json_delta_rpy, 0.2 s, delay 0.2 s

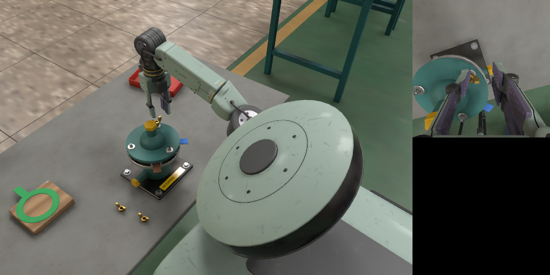R 726 -277 201, -1 0 -100, -21 -98 0, 36. Base. Camera -16 302 1004, 48 -52 -71, -74 -67 0

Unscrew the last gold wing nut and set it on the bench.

{"arm": {"position": {"x": -11.1, "y": 5.2, "z": 0.2}}}
